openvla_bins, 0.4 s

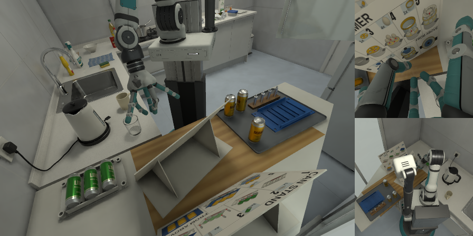R -100 -29 609, 27 90 33, -65 -8 76, 29, tips 0 -22 147, 112 -36 130, 14 19 147, -13 19 147, -113 -37 129. Camera 637, -13 -73 -67

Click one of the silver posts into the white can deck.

193 88 138 135 104 119 43 128 128 128 128 128 127 127 127 128 128 128 128 127 128 128
